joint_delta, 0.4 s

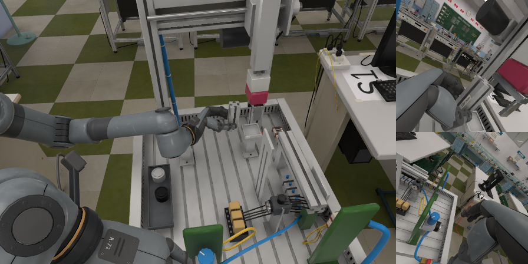R joints 81 47 -51 106 -119 97 -112, 515 2 334, 0 0 -100, 100 0 0, 96, tips 17 -13 122, 29 106 124, 6 107 125, -18 107 121. L joints -1 33 9 105 150 63 -39, 593 522 149, 91 27 -33, 28 -96 -1, 23, tips 17 -27 123, 25 -66 125, 6 -66 124, -14 -43 56. Torso joints 706. Camera 623 -122 770, -14 68 -72, 99 16 -4

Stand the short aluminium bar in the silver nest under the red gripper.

R500500500499500499499500 L529495493465485488509485t506462483i498520492m500519491r500500500
